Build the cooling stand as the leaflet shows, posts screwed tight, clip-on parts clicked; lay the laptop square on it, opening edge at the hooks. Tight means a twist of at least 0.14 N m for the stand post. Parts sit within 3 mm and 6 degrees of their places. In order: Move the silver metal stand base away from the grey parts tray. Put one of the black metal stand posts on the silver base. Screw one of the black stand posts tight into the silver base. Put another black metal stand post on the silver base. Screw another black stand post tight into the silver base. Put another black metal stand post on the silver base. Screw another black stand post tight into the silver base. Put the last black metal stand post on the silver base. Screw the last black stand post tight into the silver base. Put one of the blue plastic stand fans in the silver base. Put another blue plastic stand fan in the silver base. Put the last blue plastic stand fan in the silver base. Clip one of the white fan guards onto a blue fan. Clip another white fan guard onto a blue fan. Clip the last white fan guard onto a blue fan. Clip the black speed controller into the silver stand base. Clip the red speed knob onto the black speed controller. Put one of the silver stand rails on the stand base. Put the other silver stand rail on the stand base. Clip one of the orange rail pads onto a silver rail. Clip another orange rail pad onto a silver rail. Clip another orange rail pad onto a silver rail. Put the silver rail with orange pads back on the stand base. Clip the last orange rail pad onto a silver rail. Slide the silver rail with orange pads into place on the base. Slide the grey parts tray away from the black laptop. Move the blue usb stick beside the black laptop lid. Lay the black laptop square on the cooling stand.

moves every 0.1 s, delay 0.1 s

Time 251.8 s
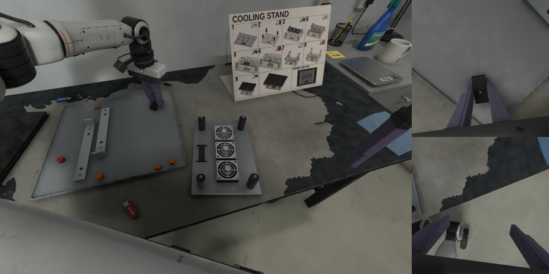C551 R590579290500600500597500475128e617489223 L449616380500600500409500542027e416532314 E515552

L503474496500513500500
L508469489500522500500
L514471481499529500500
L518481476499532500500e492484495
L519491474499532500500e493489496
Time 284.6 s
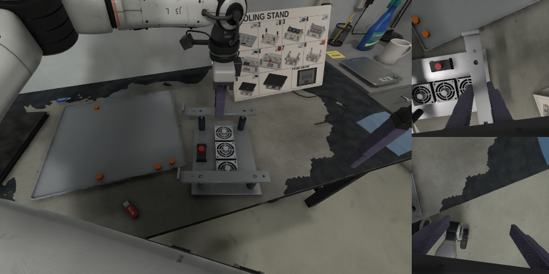C551 R590579290500600500597500475128e617489223 L508595348500600500499500600029e441519316 E515552

L500511501
L501513501499500501500
L500510502500500501500
L500506501500500501500
hold
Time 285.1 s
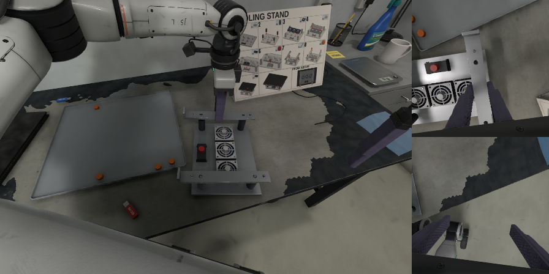C551 R590579290500600500597500475128e617489223 L508600349499600500500500600029e443522316 E515552

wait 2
L499501500
L499502500
L499507500
L499510500
L499507500
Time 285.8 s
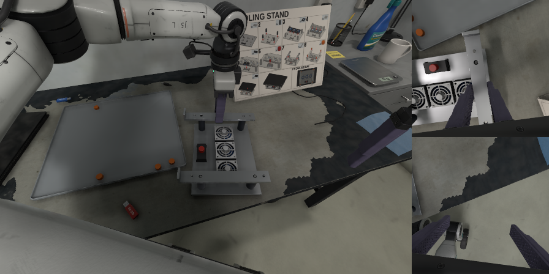C551 R590579290500600500597500475128e617489223 L508602349499600499500501600029e443523317 E515552

hold
hold
L499498500
L499490500
L499484500
L499483500
